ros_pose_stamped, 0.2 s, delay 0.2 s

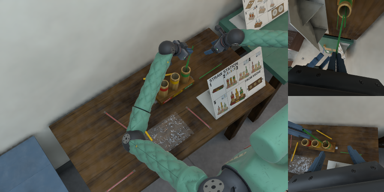R 730 -374 344, 51 18 -84, 31 -95 -1, 72. L 782 -268 346, -8 -78 -62, 100 -10 0, 4. Base. Camera 27 617 1876, 39 -29 -87, -60 -80 0
right_pose: {position: {x: 0.7305, y: -0.3740, z: 0.3438}, orientation: {x: -0.947, y: -0.150, z: -0.280, w: 0.049}}
right_gripper: {position: 0.0722}
left_pose: {position: {x: 0.7820, y: -0.2681, z: 0.3462}, orientation: {x: 0.668, y: 0.604, z: -0.322, w: 0.292}}
left_gripper: {position: 0.0044}
base: {forward: 0.0000, left: 0.0000, turn_left: 0.000}

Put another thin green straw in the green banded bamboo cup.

right_pose: {position: {x: 0.7306, y: -0.3740, z: 0.3437}, orientation: {x: -0.947, y: -0.150, z: -0.279, w: 0.049}}
left_pose: {position: {x: 0.7826, y: -0.2674, z: 0.2527}, orientation: {x: 0.665, y: 0.608, z: -0.320, w: 0.292}}
left_gripper: {position: 0.0004}
